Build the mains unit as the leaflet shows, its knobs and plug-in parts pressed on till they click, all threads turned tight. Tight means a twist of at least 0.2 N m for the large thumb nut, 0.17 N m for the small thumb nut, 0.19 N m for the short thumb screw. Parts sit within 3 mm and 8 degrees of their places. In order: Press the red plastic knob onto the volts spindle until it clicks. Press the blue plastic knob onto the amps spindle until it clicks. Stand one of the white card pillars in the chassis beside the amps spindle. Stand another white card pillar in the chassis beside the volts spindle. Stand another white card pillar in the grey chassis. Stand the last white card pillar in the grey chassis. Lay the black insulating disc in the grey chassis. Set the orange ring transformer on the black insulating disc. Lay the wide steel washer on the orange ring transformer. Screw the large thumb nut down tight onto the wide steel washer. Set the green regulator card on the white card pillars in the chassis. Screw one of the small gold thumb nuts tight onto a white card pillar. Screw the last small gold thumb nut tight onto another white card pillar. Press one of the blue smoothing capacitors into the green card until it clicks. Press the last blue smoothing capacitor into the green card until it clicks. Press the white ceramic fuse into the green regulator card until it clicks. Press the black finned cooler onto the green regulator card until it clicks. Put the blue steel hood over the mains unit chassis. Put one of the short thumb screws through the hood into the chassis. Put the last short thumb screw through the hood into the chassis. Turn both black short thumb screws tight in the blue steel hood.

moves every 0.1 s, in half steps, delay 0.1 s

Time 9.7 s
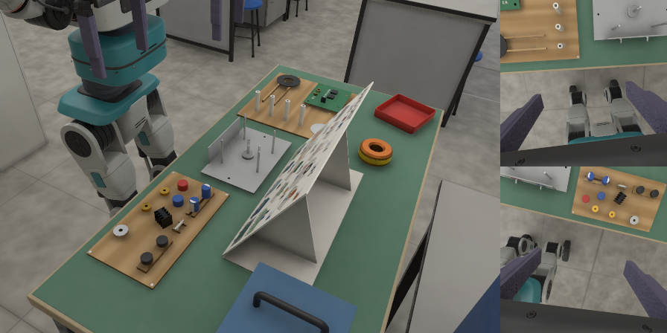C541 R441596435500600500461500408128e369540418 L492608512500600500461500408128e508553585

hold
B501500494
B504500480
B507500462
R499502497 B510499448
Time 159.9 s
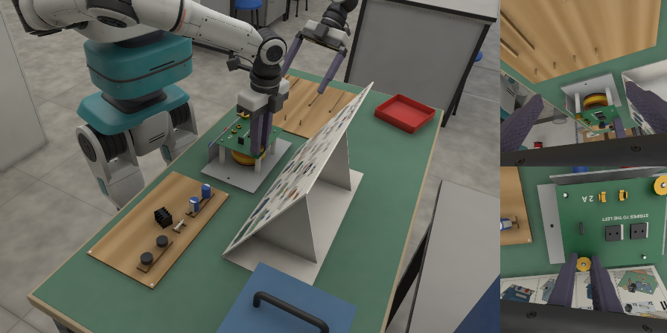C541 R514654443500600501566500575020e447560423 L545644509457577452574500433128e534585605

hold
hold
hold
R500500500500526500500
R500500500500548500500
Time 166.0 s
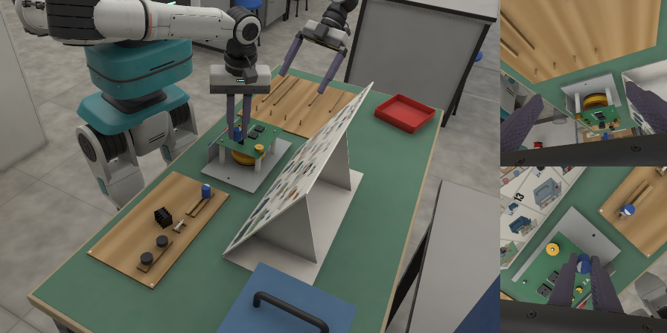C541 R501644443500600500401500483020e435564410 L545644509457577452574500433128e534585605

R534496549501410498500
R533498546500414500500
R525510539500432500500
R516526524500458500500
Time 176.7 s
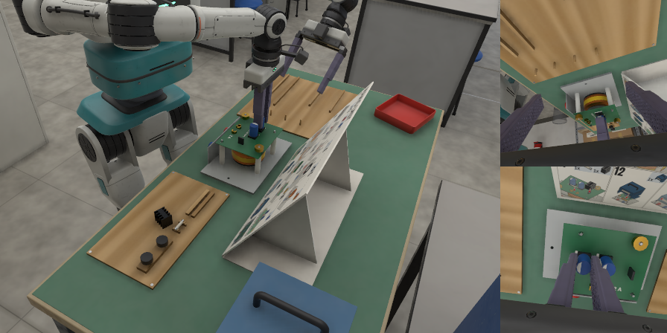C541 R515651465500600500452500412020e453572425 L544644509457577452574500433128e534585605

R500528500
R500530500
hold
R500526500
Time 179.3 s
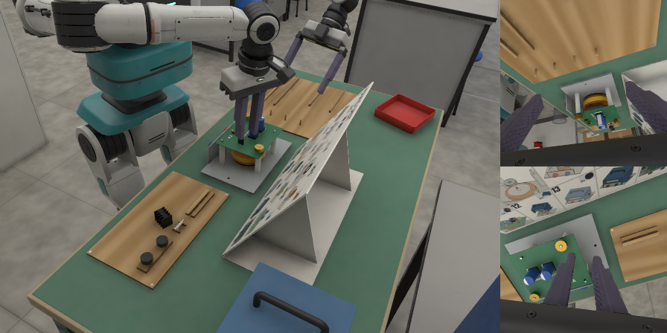C541 R502638430495599511412501453026e431567407 L545644509457577452574500433128e534586605

R428500412508554506500
R421500419509552504500
R418508427510552502500e395506461
R417520429512554503500e394512469
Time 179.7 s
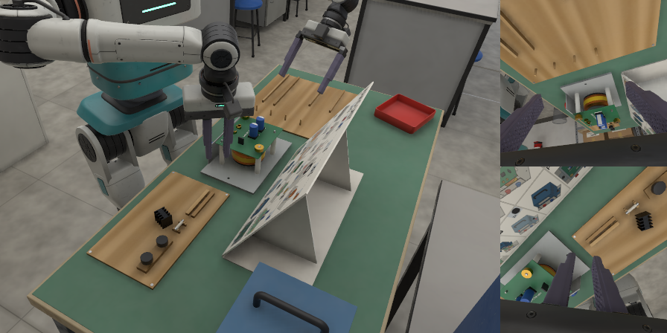C541 R487638414498598519401501487026e416568399 L545644509457577452574500433128e534586605

R428542433513556501500e406526476
R447570441512556498500
R463588452509552499500
R475590461507544499500
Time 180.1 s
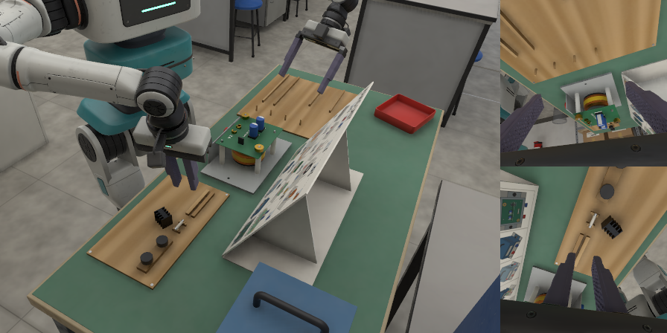C541 R473649400509596526404501529026e395574393 L545644509457577452574500433128e534585605

R485578474505530498500
R495558487503514499500
R500536496500504500500
R501516498
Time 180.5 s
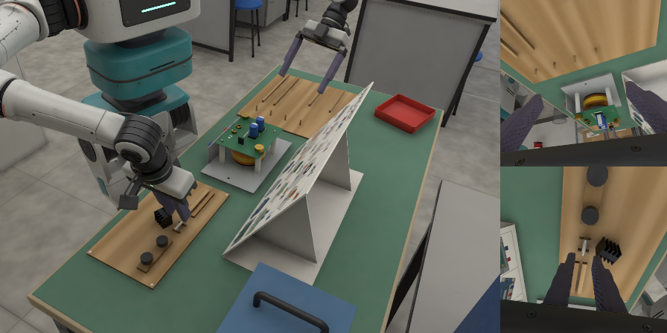C541 R470665396514595528412500547026e389582392 L545644509457577452574500433128e534585605

R500502500498500499500
hold
hold
R500502500500500500487
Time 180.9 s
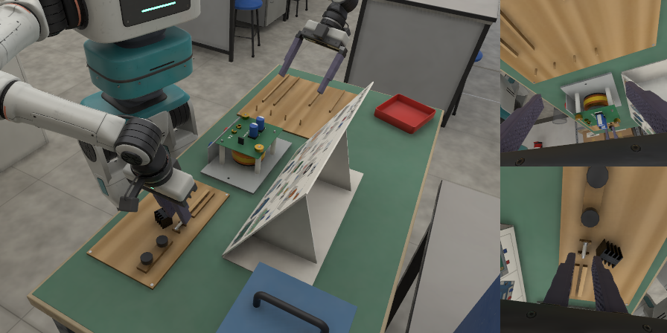C541 R470665396515595527412500547026e389582392 L545644509457577452574500433128e534585605

hold
hold
hold
R499508502500498500500
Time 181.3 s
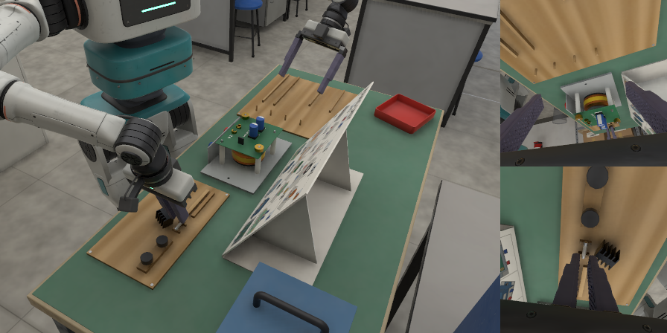C541 R470665395515595527412500547013e389582392 L545644509457577452574500433128e534585605

R499526502500492500500
R501542503500488500500
R497542507
hold
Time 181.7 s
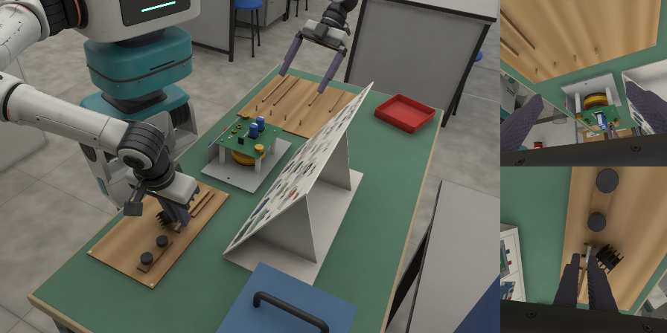C541 R470669395513595527410500543013e391583392 L545644509457577452574500433128e534585605

hold
hold
R500500500500500500487
hold
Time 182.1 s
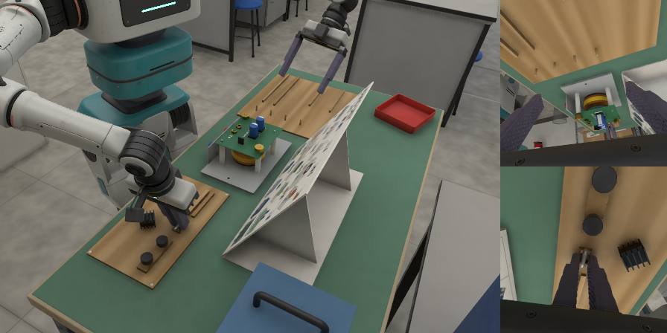C541 R470671396513595528410500543013e391585392 L545644509457577452574500433128e534585605

hold
hold
R500500500
R500482500e502486501 Le500500500
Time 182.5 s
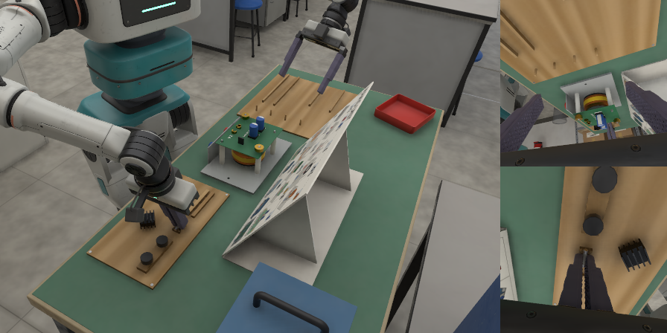C541 R470671396514595528410500543005e391585392 L545644509457577452574500433128e534585605

R501460503
R511450526
R524460558
R538468585
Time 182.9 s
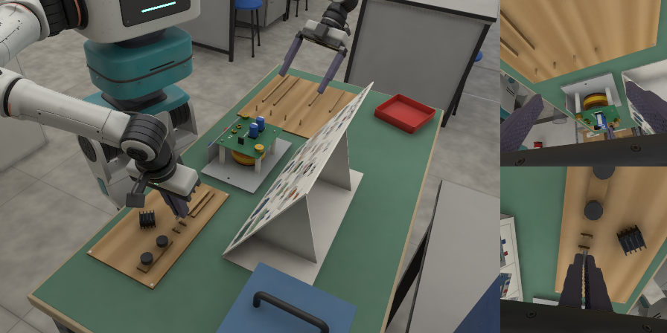C541 R473663402514595527410501543005e391580392 L545644509457577452574500433128e534585605

R544470603502500501500
R547470611e552478506
R547470611e554470510
R547468611
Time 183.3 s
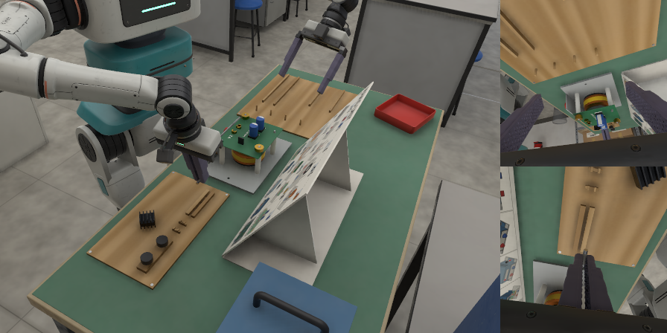C541 R482657422513595528410500543005e398577393 L545644509457577452574500433128e534585605

R547468611
R547470611
R546470608
R545472605
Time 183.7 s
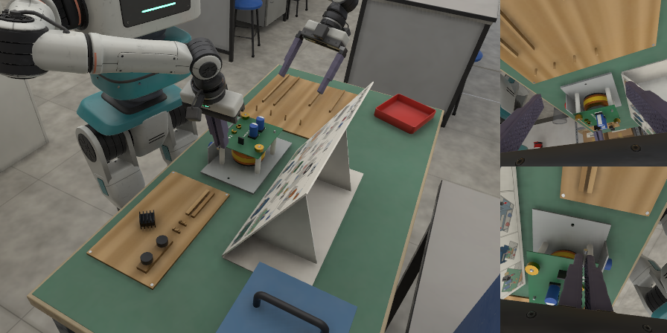C541 R492650446513595528410500543005e414572397 L545644509457577452574500433128e534586605

R543476600e573478539
R529500571e552488530
R515524537
R504526510
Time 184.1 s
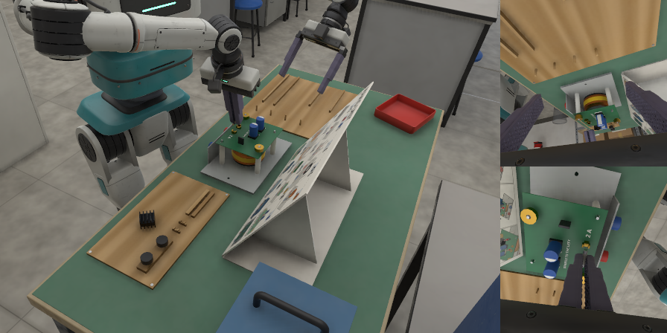C541 R500648464513595528409500542005e429568405 L545644509457577452574500433128e534585605

hold
hold
R500500500
hold
R501504498490500504500
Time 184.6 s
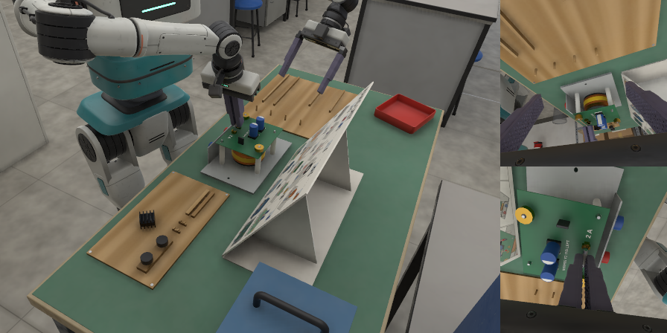C541 R500650465513595528410500543005e430569405 L545644509457577452574500433128e534586605

R499506497478500510500
R500508500481500509500
R500510500
R500508500
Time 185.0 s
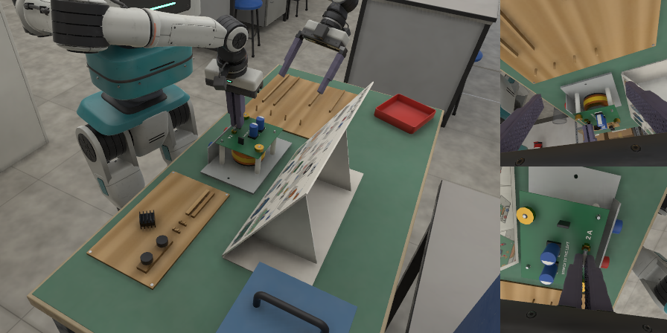C541 R500651465508598518410500543005e436566410 L545644509457577452574500433128e534586605

R502504505
R502506505509500495500
R501508503522500490500
R500514500519500491500
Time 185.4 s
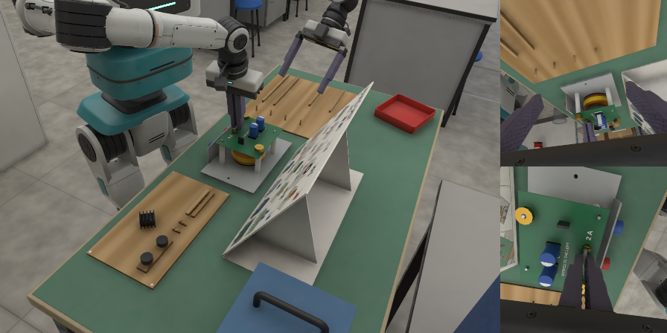C541 R500652465509598519410500543005e435567409 L545644509457577452574500433128e534586605

R498520499508500497500
R498524499
R498528499
R498526499
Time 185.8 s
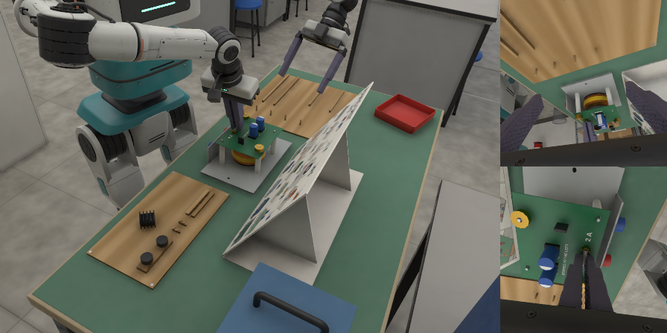C541 R500653465514595528410500544005e430571405 L544644509457577452574500433128e534585605

hold
R498520499
R498514499
R498506499
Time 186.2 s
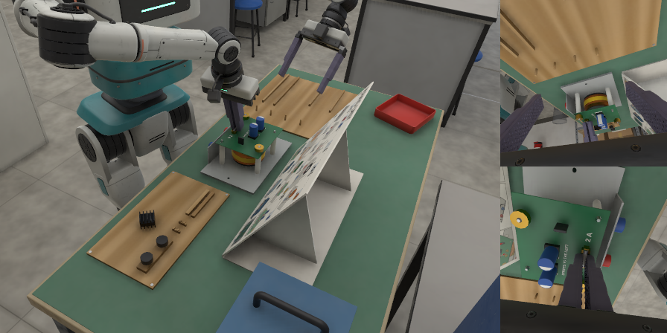C541 R500653465514595528410500544005e430571405 L544644509457577452574500433128e534586605

R498500499
R498498499
hold
hold
R500498500500496500535
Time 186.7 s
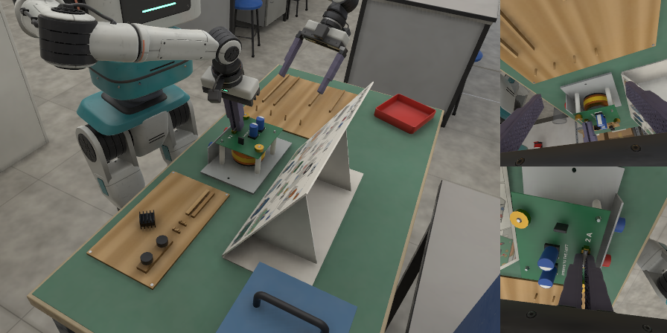C541 R500653465514595528410500544005e430571405 L545644509457577452574500433128e534586605

hold
hold
hold
hold
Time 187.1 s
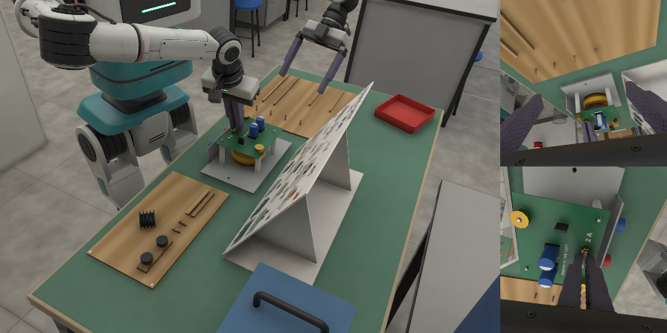C541 R500653465514595528410500543018e430571405 L545644509457577452574500433128e534586605

hold
R500500500500500500500
hold
R495492496500498500500
R487470490497494501500
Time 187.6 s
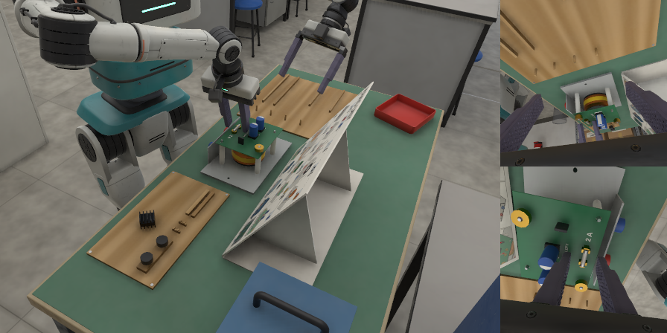C541 R500653465513595528410500543040e430571405 L545644509457577452574500433128e534586605

R467462475495484502500
R435484453492468503500
R410510435490456504500e437498469
R407520422488452504500e434498472
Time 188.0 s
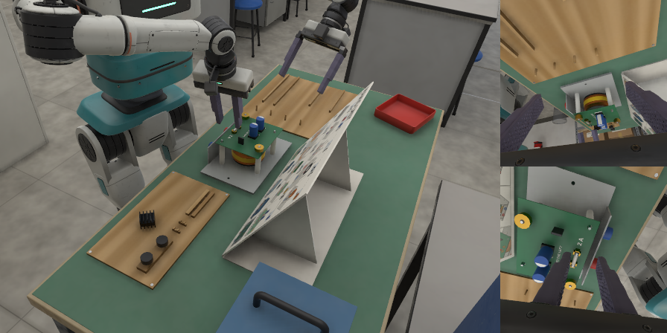C541 R490648457507596526404500526040e420569400 L545644509457577452574500433128e534586605

R413520416486450503500
R426520407484450502500
R439520397485450500500
R453518389486450498500
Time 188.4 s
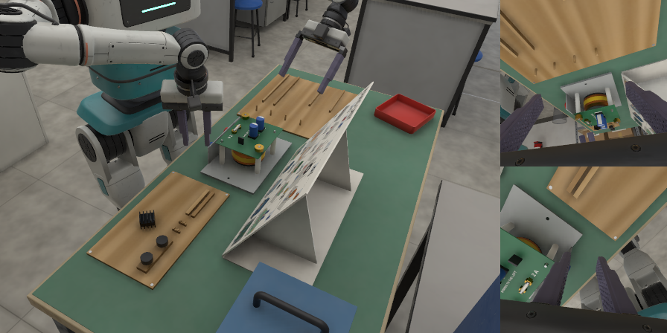C541 R474652441500598518400501494040e408569396 L545644509457577452574500433128e534586605

R463518385486450498500e446506490
R471516382486450496500e453508493
R476516386487452495500e450510495
R476520395489456495500e454512496
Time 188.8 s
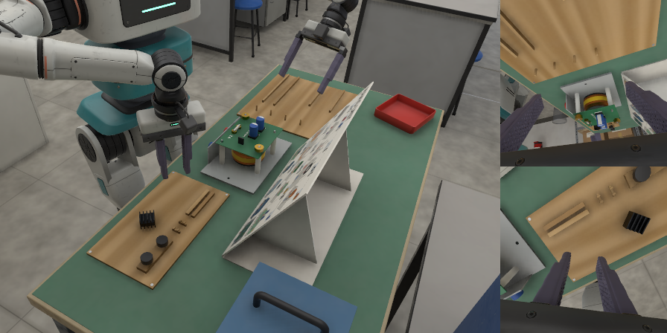C541 R465655416498600507410501457040e395572393 L545644509457577452574500433128e534585605

R481524416491466496500e468514498
R489532452494480498500e486514498
R497532481496492498500
R500518496
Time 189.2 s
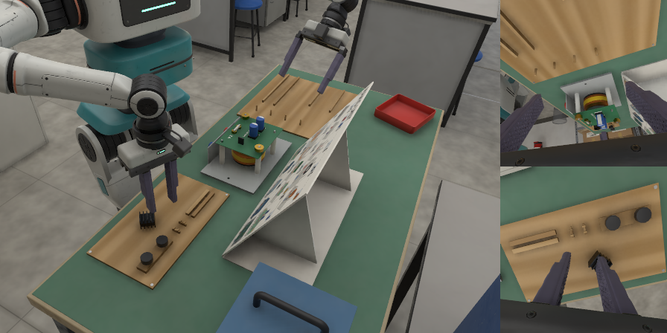C541 R460661399500600501423500436040e388575393 L545644509457577452574500433128e534585605

hold
hold
R491488501500514500506
R481478499500532500500
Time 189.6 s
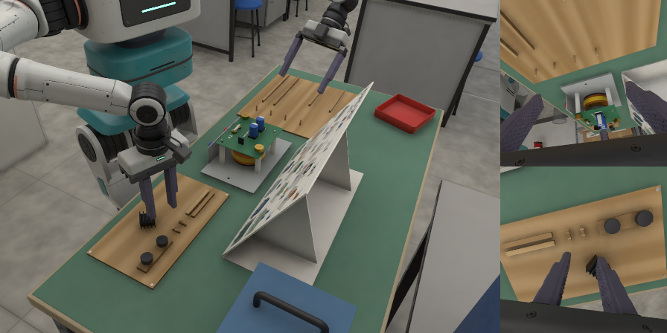C541 R460663398500600500423500436040e388576393 L545644509457577452574500433128e534586605

R468482498500552500500
R460498497500564500500
R469514496500550500500
R483524499500528500500
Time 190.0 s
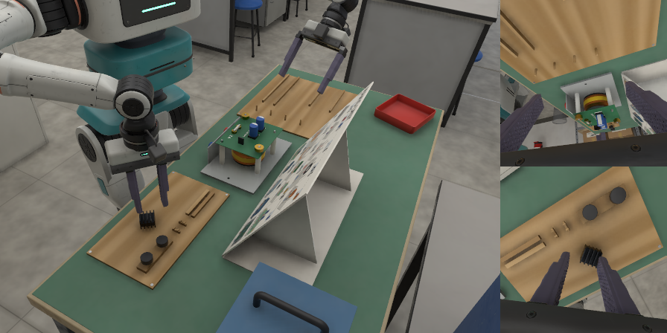C541 R454660398500600500406500466046e381576393 L545644509457577452574500433128e534586605

R494518500500512500500
hold
hold
hold
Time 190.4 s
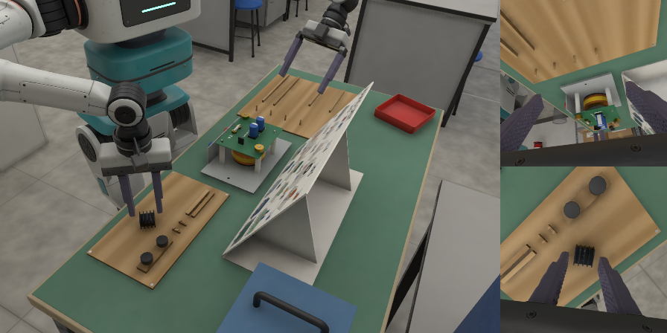C541 R452664397500600500402500479046e379577393 L545644509457577452574500433128e534586605

R499516502500500500500
R499532502500502500500
R500536500e512506498
R500530500
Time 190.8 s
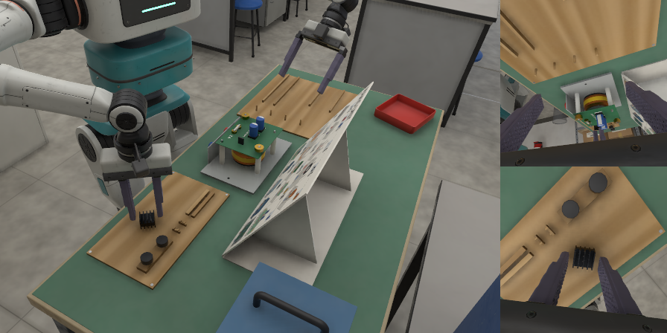C541 R452669398500600500402500480046e380578393 L545644509457577452574500433128e534585605

R500516500
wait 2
R500500500500500500460
R500500500500500500460
R500500500500500500460
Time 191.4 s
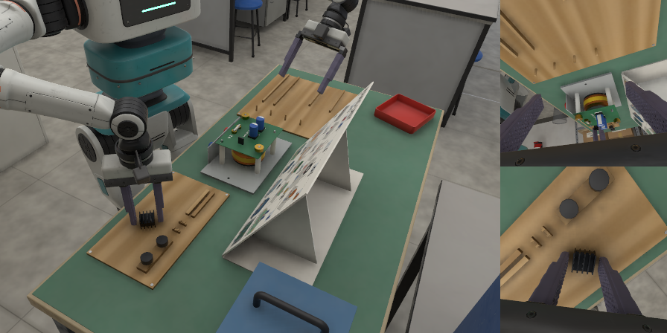C541 R452671398500600500402500480046e381579393 L545644509457577452574500433128e534585605

hold
R500500500500500500460
R500500500500500500490
R500496500500502500490
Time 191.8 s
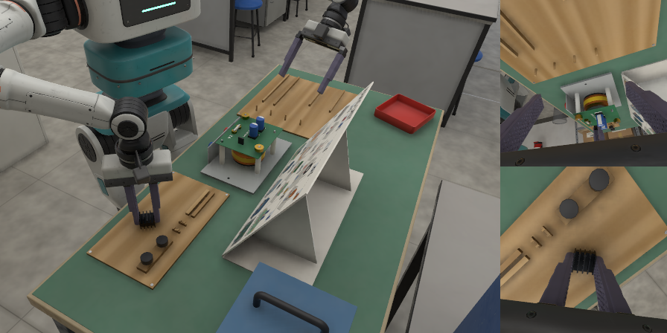C541 R452671398500600500402500480031e381579393 L545644509457577452574500433128e534585605

R500478500500502500490
R507458505500502500500
R528454527500510500500
R551460554499518502500
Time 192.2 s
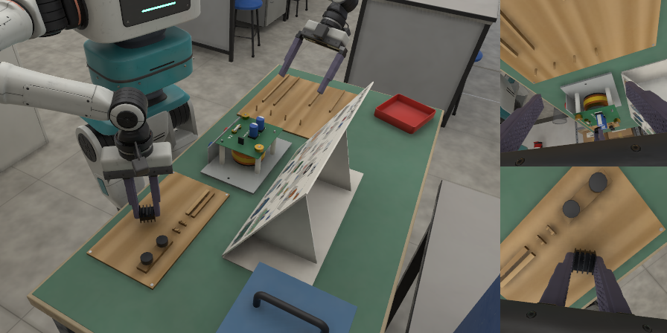C541 R453665399501600500402501482031e380577393 L545644509457577452574500433128e534585605

R568462571499526502500
R575464579500530500500e586470506
R579462581503530499500
R579460581503532499500
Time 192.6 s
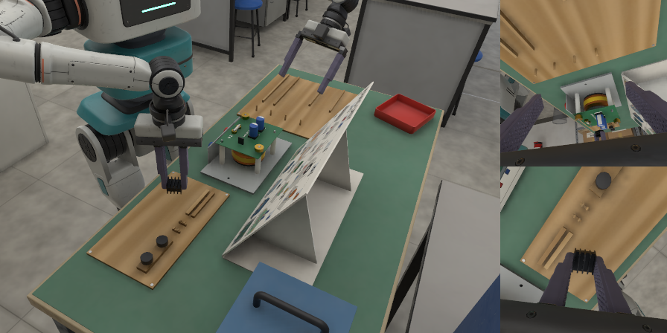C541 R470656416499600500400499505031e401571394 L545644509457577452574500433128e534586605

R578462582501532498500
R578462582501530498500
R579462581501530498500e593472543
R579462581501532498500
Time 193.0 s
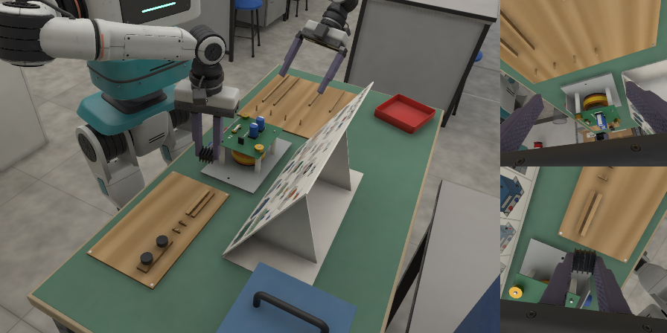C541 R485648432500600500403500526031e416568399 L545644509457577452574500433128e534586605

R576464577501530498500
R569474570501526498500
R546500545500518500500
R521524522501508498500
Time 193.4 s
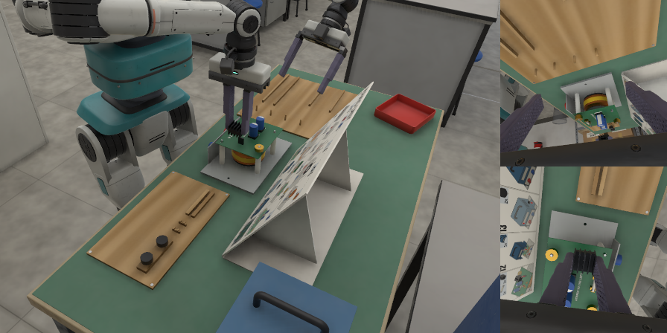C541 R501642448500600500411500545031e435563410 L545644509457577452574500433128e534585605

R507522505501502498500
R500508500
hold
hold
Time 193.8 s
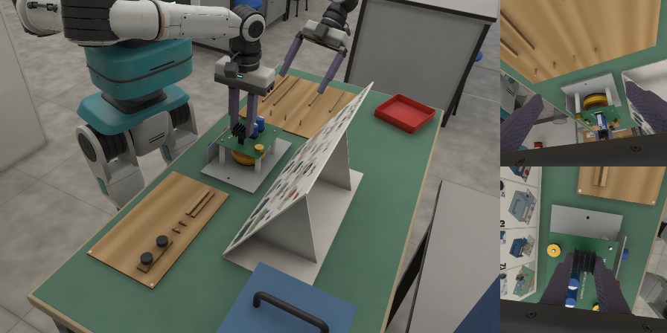C541 R503646449500600500412500547031e438565412 L545644509457577452574500433128e534585605

R500506496522500500500
R501512492542500502500
R501512492536500502500
R499510497520500500500
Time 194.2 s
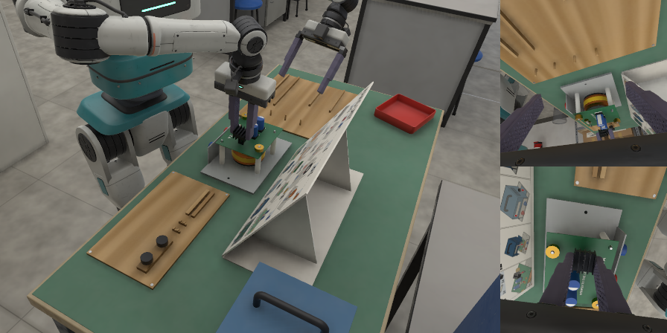C541 R503647448499598519412490546031e435570408 L545644509457577452574500433128e534585605

R498506506
R498504510498500499500
R498508510485500500500
R498510510471500501500
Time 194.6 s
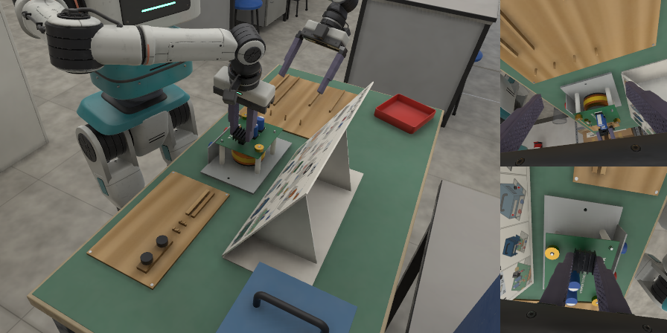C541 R503648448500598522412490546031e433573406 L545644509457577452574500433128e534585605

R497516507467500501500
R498524504474500500500
R499534502487500501500
R499544502
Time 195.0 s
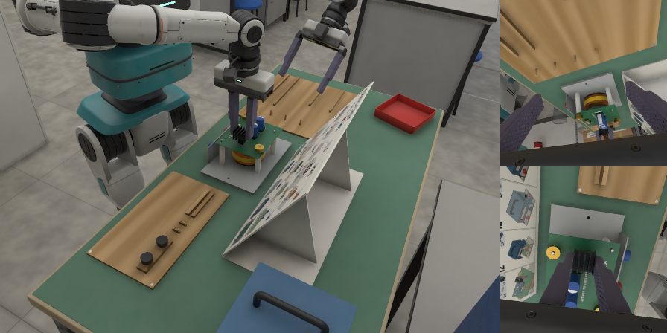C541 R503648449501600500412501548031e438567411 L544644510457577452574500433128e534585605

R497552501
R497558501
R497566501
R497572501
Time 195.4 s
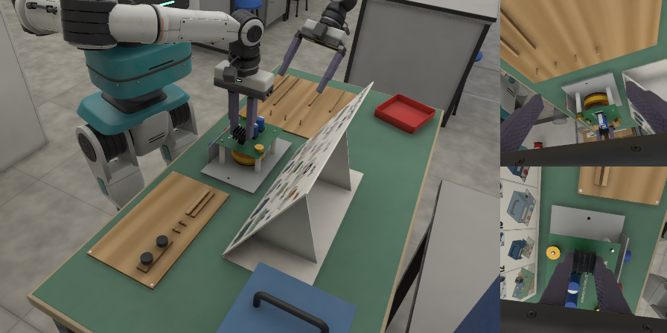C541 R503648449501600500412501548031e439567412 L544644510457577452574499433128e534585605

R497566501
hold
R496524498
R496514498e501494503
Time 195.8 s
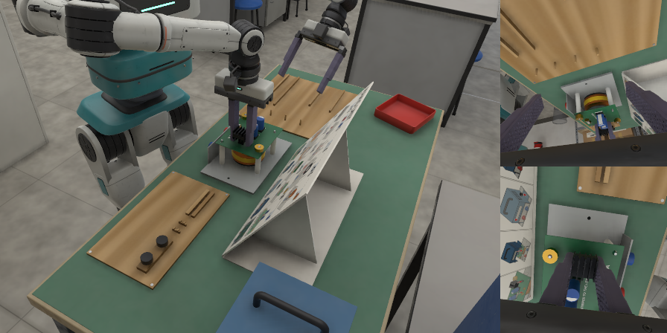C541 R503653449501600500412500548031e439569412 L544644510457577452574500433128e534585605

R496506498e501492503
R496498498
R498496499
hold
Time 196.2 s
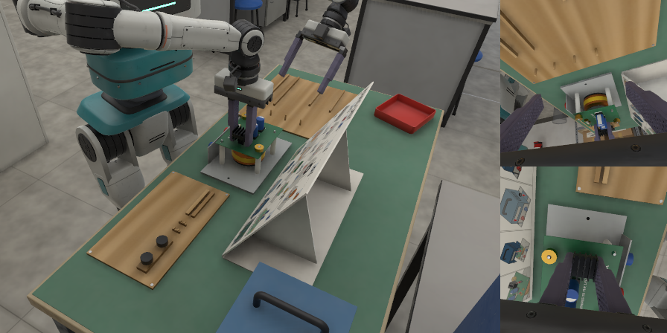C541 R502653449500600501412500548031e439568412 L545644509457577452574500433128e534585605

hold
hold
R499472497
R493450491
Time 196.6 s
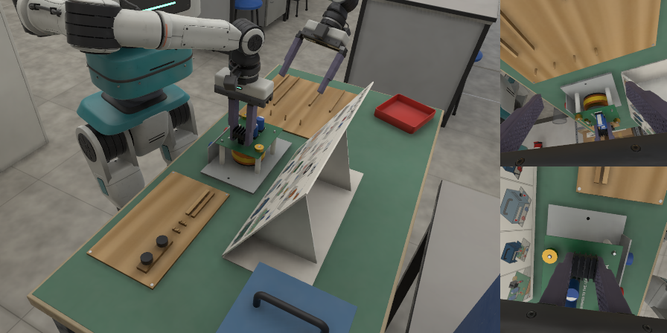C541 R502652449500600500412500548031e439568412 L545644509457577452574500433128e534585605

R476476464
R457522432
R447550413
R444556410
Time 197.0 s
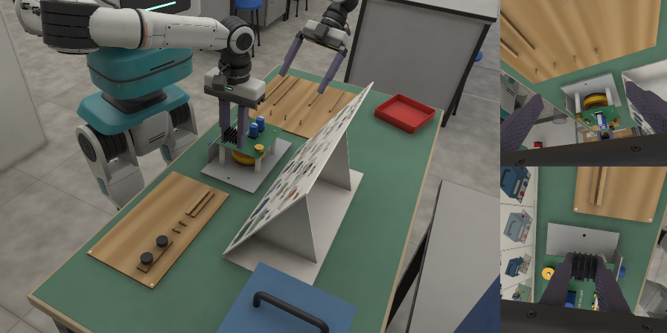C541 R494652436501600500412500548031e428568404 L545644509457577452574500433128e534585605

R443556413
R446556417e439524468
R459558433e456522480
R473556454
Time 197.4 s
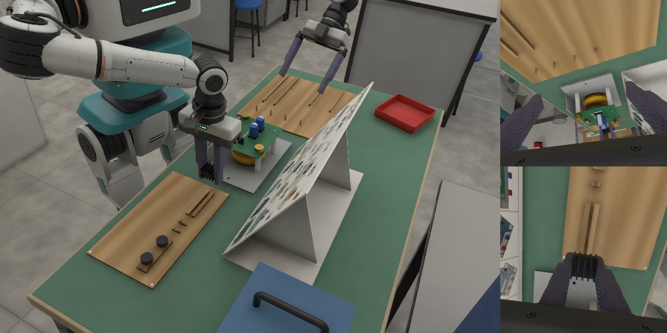C541 R484663420500600501412500548031e417572398 L545644509457577452574500433128e534585605

R485552479
R495544491
R500526500
hold
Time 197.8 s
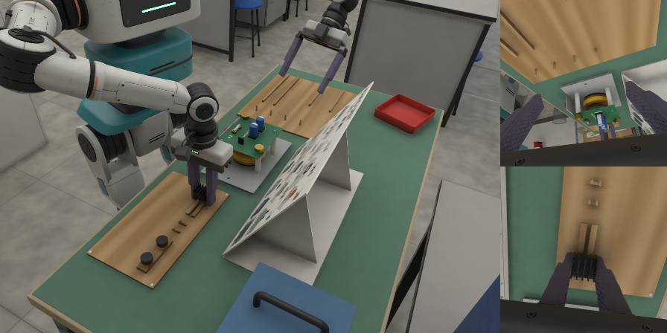C541 R481673416500600500412500548031e414578396 L545644509457577452574500433128e534586605

hold
hold
R500500500500498500510
hold
hold
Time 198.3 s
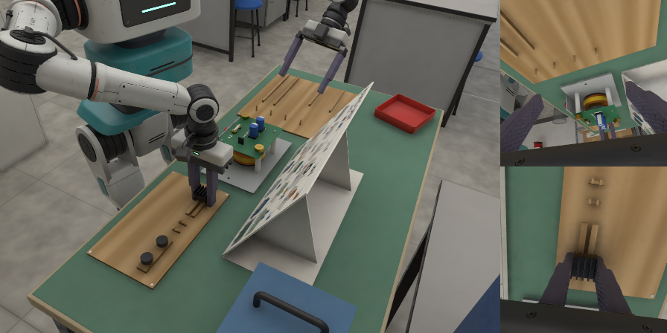C541 R481673416500600500412500547031e414578396 L545644509457577452574500433128e534586605

hold
R500500500503502499500
R500498500516500494500
R500496500533500483500
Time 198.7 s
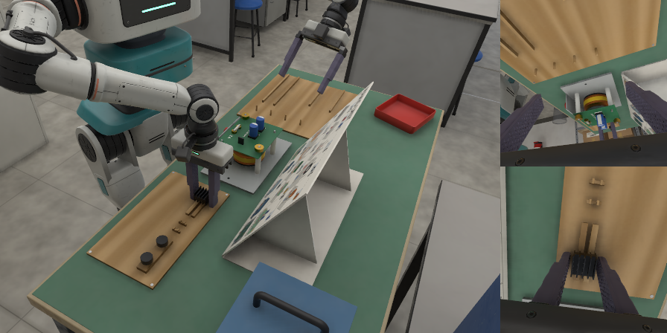C541 R481673416501600502412500547041e412579396 L545644509457577452574500433128e534586605

R500492500550500473500
R500490500561500467500
R500490500569500464500
R501492498569500464500
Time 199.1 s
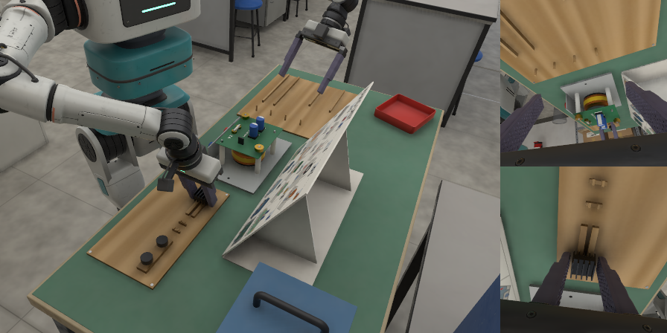C541 R481672416518592534412499547041e398587393 L545644509457577452574500433128e534586605

R501494498564500466500
R500494500556500469500
R501496503540500476500
R502498501526500485500
